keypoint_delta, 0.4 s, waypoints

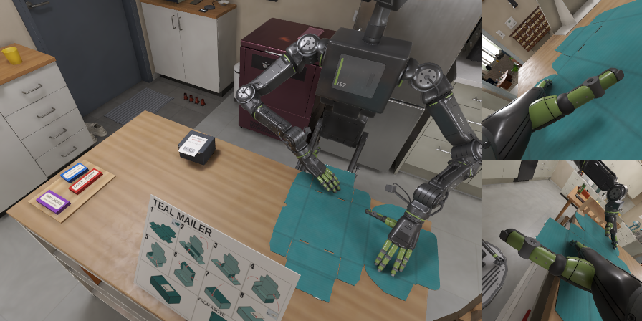R 323 867 746, 3 100 -3, 85 -4 -52, 96, tips 123 19 41, 28 143 97, 3 155 100, -19 145 98, -39 125 83. L 521 869 448, -3 100 -4, 64 5 77, 96, tips 123 -19 41, 24 -145 94, 9 -155 100, -28 -144 98, -39 -125 83. Base. Camera 1702, 2 71 70, 100 -3 0

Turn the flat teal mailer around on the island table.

R502505499493497507493505507t500500500i500500500m512489511r501500500l500500501 L497508498507493511507506511t500500500i503501503m489513513r511498499l500500500 B500500500
